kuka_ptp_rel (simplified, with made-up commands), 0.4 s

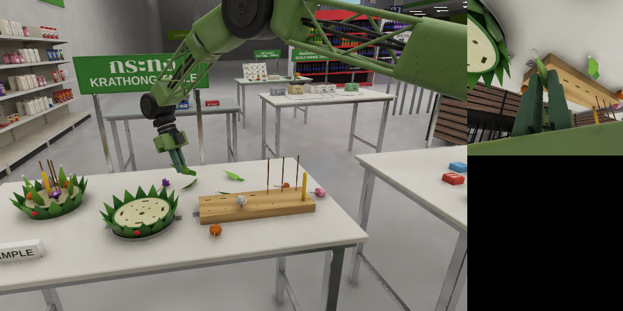R joints -3 68 60 4 78 -11, 999 61 104, -45 5 -89, 18 -97 -14, 9. Torso joints 816. Base. Camera 327 597 490, 60 -71 -36, -77 -63 -3

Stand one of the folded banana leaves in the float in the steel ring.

PTP_REL {A1 -0.01, A2 -5.31, A3 9.48, A4 7.87, A5 -17.21, A6 -11.16}
GRIP(9.1)
